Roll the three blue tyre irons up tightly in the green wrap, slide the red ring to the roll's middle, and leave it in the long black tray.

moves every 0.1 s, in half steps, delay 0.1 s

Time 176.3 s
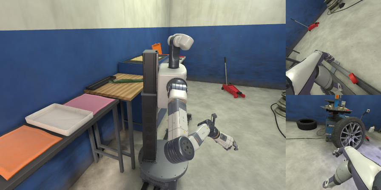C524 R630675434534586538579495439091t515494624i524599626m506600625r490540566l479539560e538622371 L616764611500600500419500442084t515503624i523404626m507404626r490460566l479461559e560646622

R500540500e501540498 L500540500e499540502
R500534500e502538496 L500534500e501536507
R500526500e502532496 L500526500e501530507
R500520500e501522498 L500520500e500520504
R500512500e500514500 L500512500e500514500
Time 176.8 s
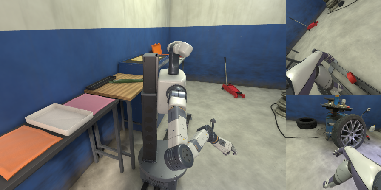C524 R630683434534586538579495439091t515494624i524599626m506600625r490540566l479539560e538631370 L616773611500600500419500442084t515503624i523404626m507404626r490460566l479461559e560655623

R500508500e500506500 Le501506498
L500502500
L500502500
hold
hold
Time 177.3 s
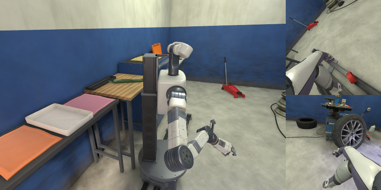C524 R630684434534586537579495439091t515494624i524599626m506600625r490540566l479539560e538631370 L616773611500600500419500442084t515503624i523404626m507404626r490460566l479461559e560655623

hold
R500506500e500508500 L500508500e500508500
R500520500e500522500 L500522500e500522500
R500536500e500536500 L500536500e500536500
R500548500e499546502 L500546500e500546496
R500554500e498550504 L500554500e500552491
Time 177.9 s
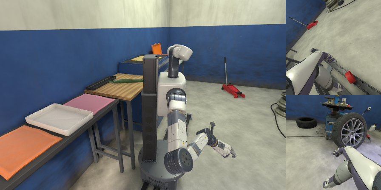C524 R630691434534586537579495439091t515494624i524599626m506600625r490540566l479539560e538638371 L616780611500600500419500442084t515503624i523404626m507404626r490460566l479461559e560662623

R500550500e499546502 L500550500e501548494
R500544500e500542500 L500542500e500542500
R500542500e500542500 L500542500e500542500
R500540500e500542500 L500542500e500542500
R500542500e500544500 L500544500e500544500
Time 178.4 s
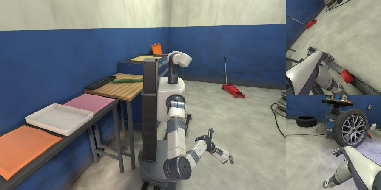C524 R630703434534586538579495439091t515494624i524599626m506600625r490540566l479539560e538650371 L616792611500600500419500442084t515503624i523404626m507404626r490460566l479461559e560674622

R500542500e500542500 L499542502e499542502
R500542500e500542500 L499542502e500542500
R500538500e501540498 L500536500e501538503
R500526500e502530496 L501526498e500528509
hold
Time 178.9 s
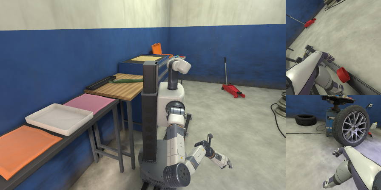C524 R630713434534586538579495439091t515494624i524599626m506600625r490540566l479539560e538660371 L616802611500600500419500442084t515503624i523404626m507404626r490460566l479461559e560684623

hold
L500500500
hold
hold
L499514497500498500500t500499500
L497526496500494500500t500494501i500503501m500503500r500500499
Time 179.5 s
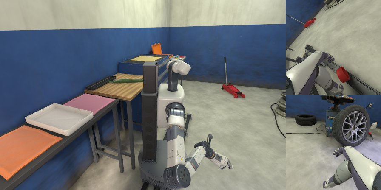C524 R630713434534586537579495439091t515494624i524599626m506600625r490540566l479539560e538660370 L616802611500600500419500442084t515503624i523404626m507404626r490460566l479461559e560685622

L497532496500494500500t500498500i500502500m500502500r500501500
L496532498501494498500t500495501i500502500m500502500r500500499
L498530499t500501499i500500499r500500501
L498526499500498500500t500496500i500501500m500503500r500500499
L498524499t500503500i500499500m500500499r500500501
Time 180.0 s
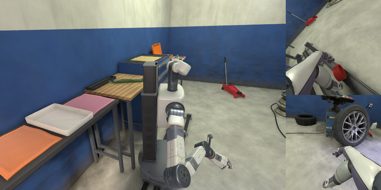C524 R630713434534586538579495439091t515494624i524599626m506600625r490540566l479539560e538660370 L616810610501600500421501438077t515498625i523406625m507406626r490460566l479461559e560691616

L498524499t500503500m500499500
L501524498
L502524501
L500524500
L500524500
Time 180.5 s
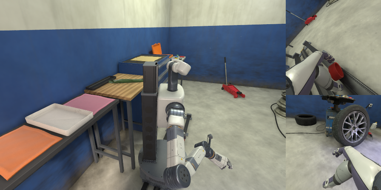C524 R630713434534586537579495439091t515494624i524599626m506600625r490540566l479539560e538660370 L615817610500600500422500438080t515501625i523405626m507405626r490460567l479461559e561696611

hold
hold
L500500500
hold
Lt500496500i500505500m500506500
Lt500490500i500511500m500512500
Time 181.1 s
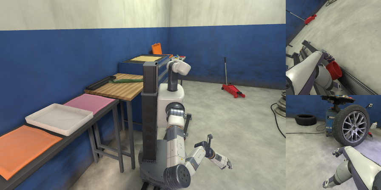C524 R630713434534586538579495439091t515494624i524599626m506600625r490540566l479539560e538660370 L615819610500600500422500438078t515500625i523407626m506407626r490460567l479461559e561697609

Lt500490500i500511500m500512500
Lt500490500i500510500m500512500
Lt500491500i500511500m500512500
Lt500497500i500510500m500502500
Lt500492499i500502499m500503498r500500498l500500499
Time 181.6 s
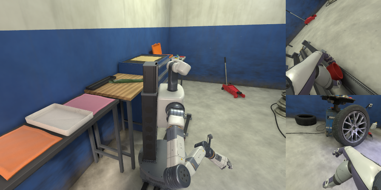C524 R630713434534586538579495439091t515494624i524599626m506600625r490540566l479539560e538660370 L615819610500600500422500438054t515491625i524422626m507422626r490460567l479461559e561697609

Lt501479497i499505499m499508497r500500497l500500497
Lt502470495i499509498m499512496r500500497l501500497
Lt502473495i499512498m499513496r500500497
Lt502470494i499516497m500517496r500500497l501499498
Lr500500497l500500498
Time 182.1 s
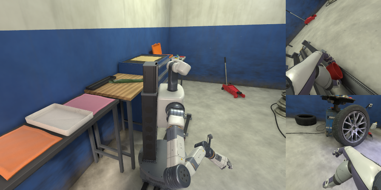C524 R630713434534586538579495439091t515494624i524599626m506600625r490540566l479539560e538660370 L615819610500600500422500438052t515488624i523421625m506421625r490460562l479460555e561697609

Li499515498r500500497l500500498
Lr500500497l500500498
hold
Lr500499498l500499498
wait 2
Lr500499499l500499499
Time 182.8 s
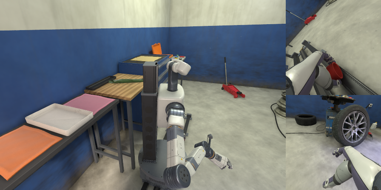C524 R630713434534586538579495439091t515494624i524599626m506600625r490540566l479539560e538660370 L615819610500600500422500438052t515488624i524421625m506421625r490458557l478458551e561697609

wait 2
Lr499499499
hold
L500494500
L500488500
L499486502
L500484500e500488518
L500476500e500482524
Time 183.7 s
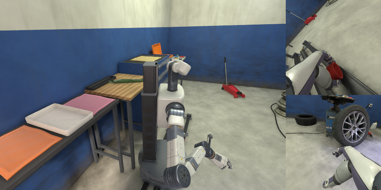C524 R630713434534586538579495439091t515494624i524599626m506600625r490540566l479539560e538660370 L615816610500600500422500438052t515488624i524421625m506421625r490458556l478458551e561695611

L500468500e497476530
L499462502
L500462500
L500462500
L500466500
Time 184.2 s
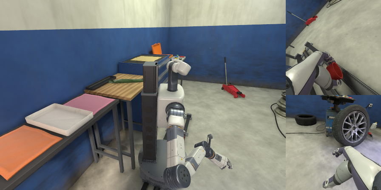C524 R630713434534586538579495439091t515494624i524599626m506600625r490540566l479539560e538660370 L615807610500600500422500438052t515488624i524421625m506421625r490458556l478458551e559688619

L500478500
L500492500
hold
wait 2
R500496500 L500496500
R500490500e500490500 L500490500e502490501
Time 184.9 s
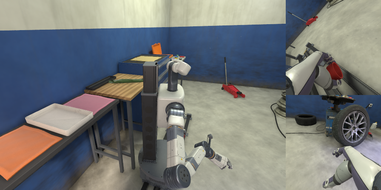C524 R630713434534586538579495439091t515494624i524599626m506600625r490540566l479539560e538660370 L615804610500600500422500438052t515488624i524421625m506421625r490458556l478458551e559686621

R500484500e500482500 L500484500e503482499
R500478500e499476502 L500478500e503476499
R500472500e499472502 L501472498e500472500
R500464500e500464500 L500464500e500464500
R500458500e500458500 L500458500e500458500
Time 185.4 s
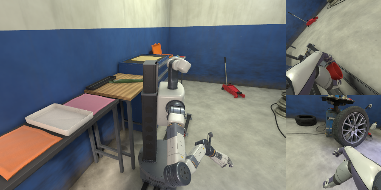C524 R630706434534586538579495439091t515494624i524599626m506600625r490540566l479539560e538653370 L615797610500600500422500438052t515488624i524421625m506421625r490458556l478458551e559679621

R500452500e500454500 L500452500e499452502
R500448500e501452498 L500446500e497450505
R500448500e502450496 L500448500e499450506
R500452500e501454498 L500454500e501454503
R500456500e500456500 L500456500e500458500
